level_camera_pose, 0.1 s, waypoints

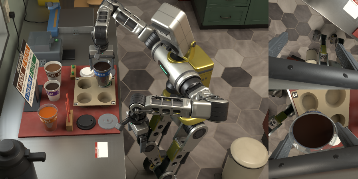R -130 1224 1409, -1 100 0, -100 -1 -7, 94. L 39 1210 950, 0 100 0, -40 0 92, 110. Base. Camera 1461, 2 70 71, 100 -3 0
R468806602499600500400499493094 L510802487500600500460500592110 B500500500

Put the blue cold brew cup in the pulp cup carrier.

R471817594498600500400498493088
